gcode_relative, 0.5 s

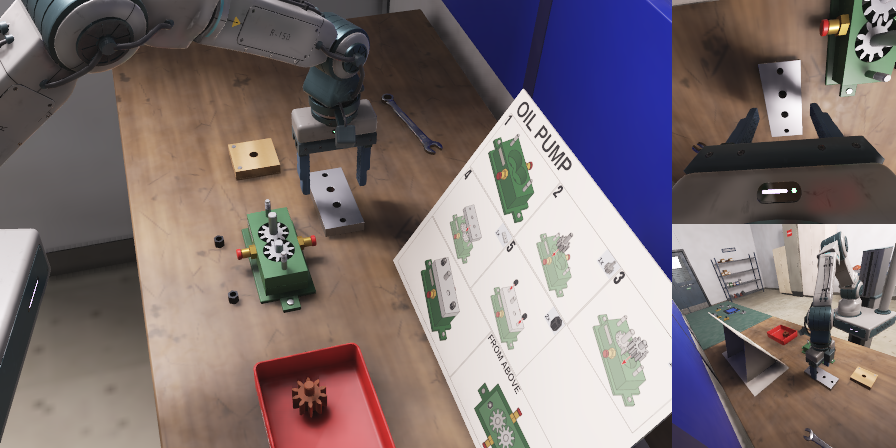R 587 284 48, 0 -1 -100, -98 -21 1, 74. Camera 551 -626 830, 3 72 -69, 100 -4 1

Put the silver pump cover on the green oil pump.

G91 G1 X0.5 Y-1.0 Z0.3
